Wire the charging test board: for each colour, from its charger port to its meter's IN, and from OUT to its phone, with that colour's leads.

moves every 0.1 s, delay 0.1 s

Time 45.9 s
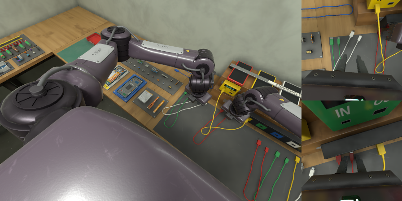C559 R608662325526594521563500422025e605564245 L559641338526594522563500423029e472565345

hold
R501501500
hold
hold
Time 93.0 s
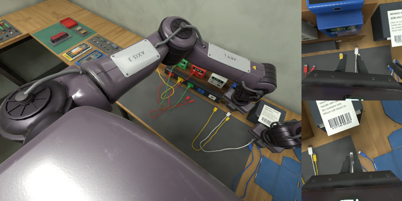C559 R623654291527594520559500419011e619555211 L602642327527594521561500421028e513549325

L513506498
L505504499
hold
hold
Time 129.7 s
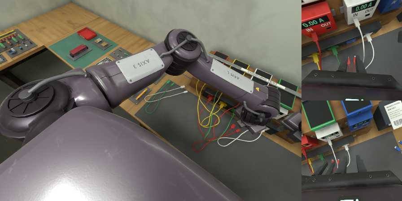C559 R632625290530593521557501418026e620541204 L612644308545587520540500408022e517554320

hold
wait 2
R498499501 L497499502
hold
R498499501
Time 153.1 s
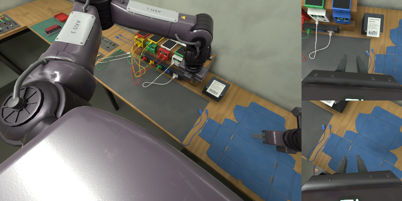C559 R613635289504594534600500490026e620554193 L551622353522593528578500437028e464538348

R475538520501499500500 L532538480500492500500
R477534517 L530537480500487500500e551521487
R481526513 L527535482500483499500e548521483
R486517509 L526533483500480499500e543539479
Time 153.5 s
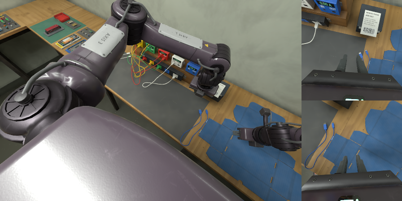C559 R602651297503594534600500492025e619562203 L565640345517594531586501450028e484547344

R491511505 L524532484499478499500e534563474
R496504503 L517530487499480500500e523564472
L510527491499484501500e519546472
R498499499 L505521494500490500500e514525480
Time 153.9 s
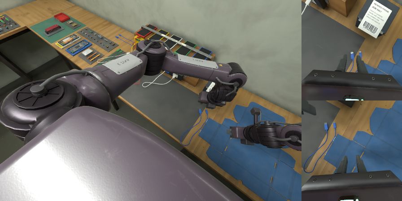C559 R600655300503594534600500491025e618565208 L575653339507594533598500478028e498569333

L502514497501495499500
L500506499
L498501500500500500500
hold
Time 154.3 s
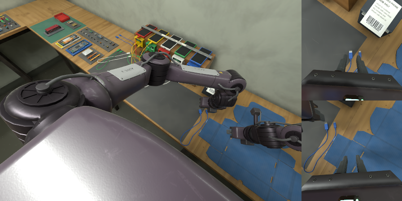C559 R600655300503594534600500491025e618565208 L576659338505594534599500485028e502576328

L499499500
L499500499
L498507499500498499500
L497515499500495499500
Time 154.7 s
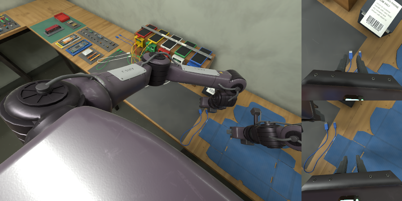C559 R600655300503594534600500492025e618565208 L576659338505594534599500485028e502576328

L497522499500493499500
L497525499500493500500e506515486
L498523499500495500500e503517486
L498519499500497500500e500515489
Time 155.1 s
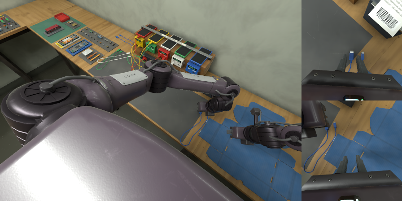C559 R600655300503594534600500491025e618565208 L576669338502594534600500495028e503580324

L498514500e500511492
L498509500e500507495
L498504500
hold
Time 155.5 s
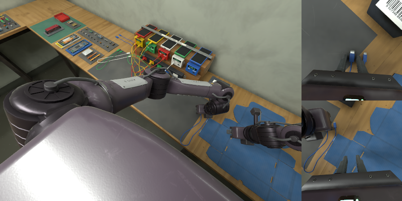C559 R600655300503594534600500492025e618565208 L576675338501594534600500497028e503586321

hold
L498501499500500500472
hold
hold
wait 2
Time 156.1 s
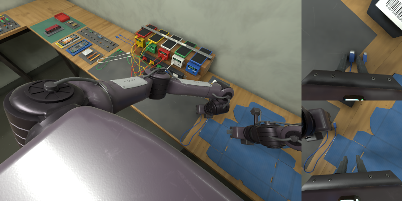C559 R600655300503594534600500491025e618565208 L576675338501594535600500497027e503586321

hold
L499501500
hold
hold
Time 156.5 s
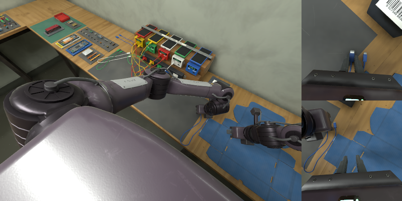C559 R600655300503594534600500491025e618565208 L576675338501594535600500497014e503586321

L495493499499502499500e493503504
R498499501 L491485498499504499500e484506509
R495499507500499500500 L481477496500507500500e473511512
R492499516 L470472493500511500500e464516512
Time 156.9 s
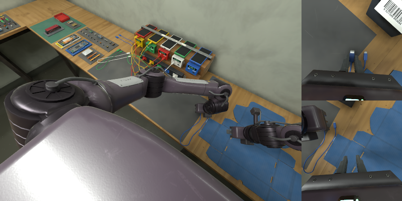C559 R599655300503594534600500492025e618565208 L573671337503594534600499492014e498587323

R486499530500499500500e493502535 L462476493500516500500e457513515
R481500543500498500500e488503548 L459485493500518500500
R479501552500498499500 L464500493500515500500
R478502554500498499500 L472513493500512501500
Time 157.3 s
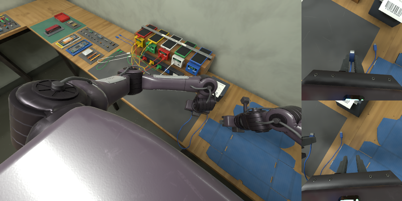C559 R594655316502594534600500494025e616566221 L558662334512594532595499470014e480593330

R480503548500498500500 L483515495500508501500
R484503538500498500500 L491511496500505500500
R490505524 L496505497
R494506513
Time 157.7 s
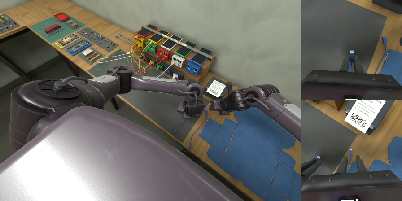C559 R586657335501594534600500497025e606568241 L552668332514594531591499459014e470594331

R498504505
hold
hold
R499499498500499500500
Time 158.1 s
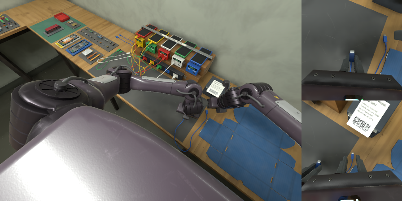C559 R586659338501594534600500497025e603570245 L551668332514594531591499459014e469594332

hold
R500499499
hold
R500503499500502500500
R499507498500504500500
